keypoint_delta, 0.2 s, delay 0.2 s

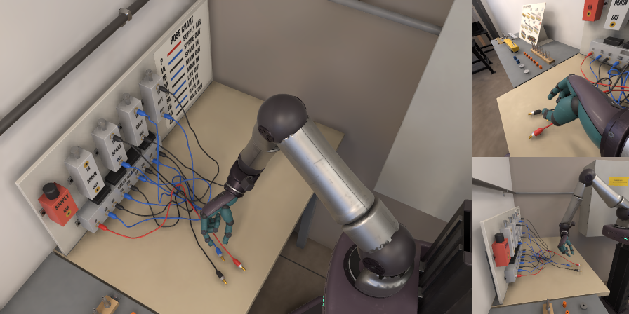R -52 1175 587, 9 74 -67, -99 0 -13, 12, tips 15 28 124, 15 66 125, 7 43 74, -10 40 66, -21 39 60. Base. Camera 1280, 0 80 59, 100 0 0

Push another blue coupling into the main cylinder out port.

R479541501541510535538511514t499500500i500500500m500500500r500500500l500500500
